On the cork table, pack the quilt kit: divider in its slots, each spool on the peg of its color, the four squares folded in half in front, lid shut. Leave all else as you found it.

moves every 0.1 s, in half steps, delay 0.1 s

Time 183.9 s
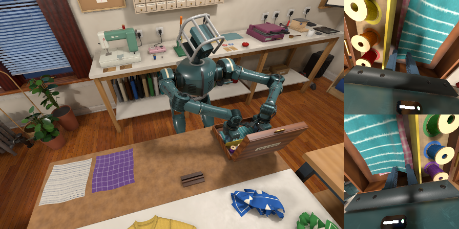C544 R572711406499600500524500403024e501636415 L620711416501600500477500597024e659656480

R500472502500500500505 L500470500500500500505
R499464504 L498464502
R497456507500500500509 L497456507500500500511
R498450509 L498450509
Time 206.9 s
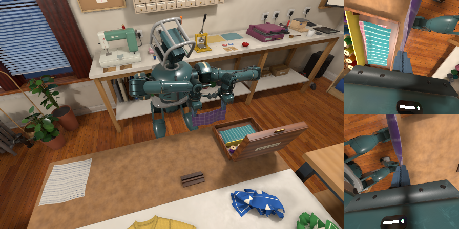C544 R524680435499600500524500403002e453609414 L570679445501600500477500597002e625644490

B500535500
B500533500
B500531500
B500530500
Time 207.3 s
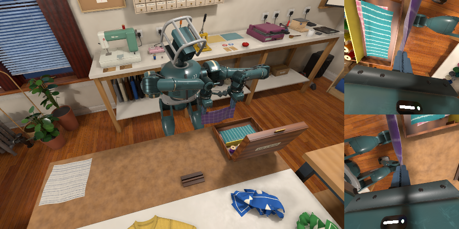C544 R539680438499600500524500403002e468609418 L585679448501600500477500597002e640644493

B500529500
B500527500
B500524500
B500522500
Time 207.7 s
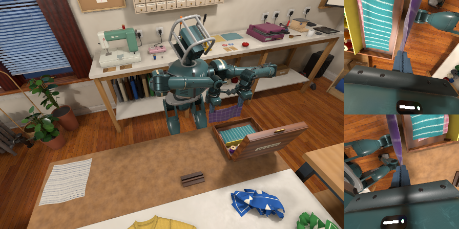C544 R551680441499600500524500403002e481609421 L598679451501600500477500597002e653644496

B500520500
B500518500
B500515500
B500513500
